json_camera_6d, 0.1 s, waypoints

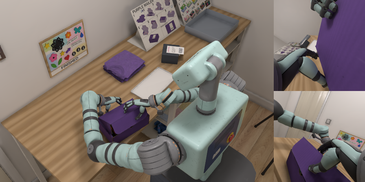R -28 116 1309, -51 75 41, -84 -53 -9, 52, tips 14 8 105, 17 71 105, 4 74 105. L -124 97 1432, 16 61 77, -75 58 -31, 81, tips 12 10 103, 18 -88 105, 4 -89 105. Base. Camera 1974, 0 -68 -73
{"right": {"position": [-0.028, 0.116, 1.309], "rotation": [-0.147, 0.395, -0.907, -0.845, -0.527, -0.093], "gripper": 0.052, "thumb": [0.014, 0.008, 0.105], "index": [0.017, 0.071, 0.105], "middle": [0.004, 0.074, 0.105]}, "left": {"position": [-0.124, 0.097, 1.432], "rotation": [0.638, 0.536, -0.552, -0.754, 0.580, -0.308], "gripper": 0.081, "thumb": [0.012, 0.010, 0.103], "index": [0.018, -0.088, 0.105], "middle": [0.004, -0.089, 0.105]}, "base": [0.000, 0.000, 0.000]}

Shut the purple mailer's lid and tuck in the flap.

{"right": {"position": [-0.032, 0.118, 1.319], "rotation": [0.018, 0.502, -0.865, -0.793, -0.519, -0.318], "gripper": 0.033, "thumb": [0.013, 0.015, 0.104], "index": [0.017, 0.066, 0.105], "middle": [0.004, 0.070, 0.105]}, "left": {"position": [-0.124, 0.097, 1.433], "rotation": [0.645, 0.532, -0.548, -0.748, 0.585, -0.313], "gripper": 0.081, "thumb": [0.012, 0.011, 0.103], "index": [0.018, -0.089, 0.105], "middle": [0.004, -0.089, 0.105]}, "base": [0.000, -0.001, 0.000]}
